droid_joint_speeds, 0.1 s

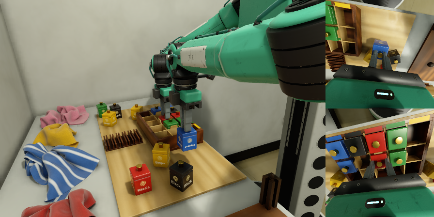R joints 57 28 -82 108 60 -92 61, 475 -59 853, 0 0 -100, -29 96 0, 32. L joints 71 48 -92 125 70 -83 93, 430 176 906, 0 -1 -100, -25 97 -1, 15. Torso joints 696. Base. Camera 527 753 1187, -5 -93 -35, -100 7 -6

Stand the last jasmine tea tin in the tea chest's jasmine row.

[0.10, 0.05, 0.10, 0.07, 0.14, -0.11, -0.02, 0.71, 0.17, -0.48, 0.13, -0.21, 0.25, -0.26, 0.21, 1.00, -0.001, 0.000, 0.000, 0.00]
